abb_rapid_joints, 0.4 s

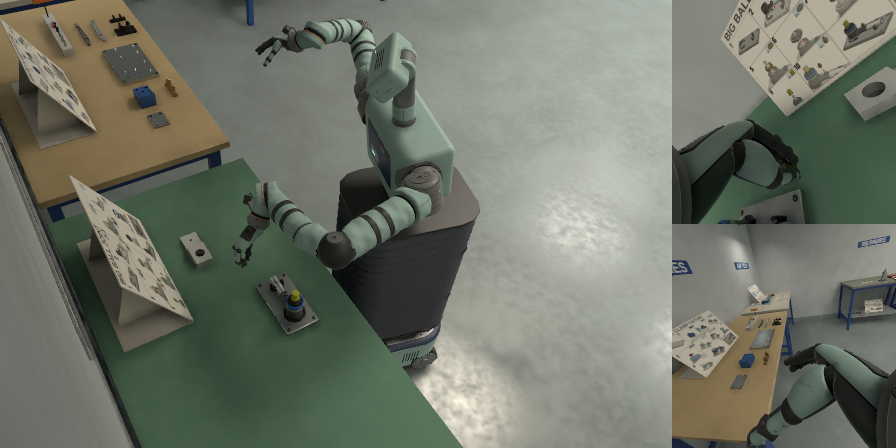R joints -38 84 80 141 -156 117 -79, 358 -460 1148, 78 9 -62, 1 -99 -13, 81, tips 13 -10 103, 18 89 104, 3 90 105. L joints 88 47 -79 102 94 -123 152, 551 156 906, -1 9 -100, -79 -61 -4, 4, tips 12 -29 105, 20 -43 105, 5 -48 105. Torso joints 212. Base. Camera 717 1206 2235, -25 -62 -74, -95 30 8
T_ROB_R: MoveAbsJ [-38.1,83.9,79.5,141.3,-155.6,116.8,-79.0], vmax, fine, tool0;
T_ROB_R: g_MoveTo 80.6;
T_ROB_R: Set_thumb [12.6,-10.3,103.3];
T_ROB_R: Set_index [17.8,89.0,104.3];
T_ROB_R: Set_middle [3.4,89.6,105.3];
T_ROB_L: MoveAbsJ [88.1,46.9,-79.2,102.0,93.7,-123.0,152.5], vmax, fine, tool0;
T_ROB_L: g_MoveTo 3.9;
T_ROB_L: Set_thumb [12.4,-29.4,105.0];
T_ROB_L: Set_index [20.2,-43.4,105.2];
T_ROB_L: Set_middle [4.8,-48.4,105.5];
Set_torso [211.9];
Set_base [0.0,0.0,0.0];

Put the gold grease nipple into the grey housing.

T_ROB_R: MoveAbsJ [-38.2,84.0,79.4,141.2,-155.7,116.8,-79.0], vmax, fine, tool0;
T_ROB_L: MoveAbsJ [84.2,64.2,-79.3,120.6,94.2,-120.7,158.6], vmax, fine, tool0;
T_ROB_L: g_MoveTo 0.0;
T_ROB_L: Set_thumb [13.2,-40.8,101.3];
T_ROB_L: Set_index [18.8,-39.6,103.6];
T_ROB_L: Set_middle [4.7,-43.0,102.9];
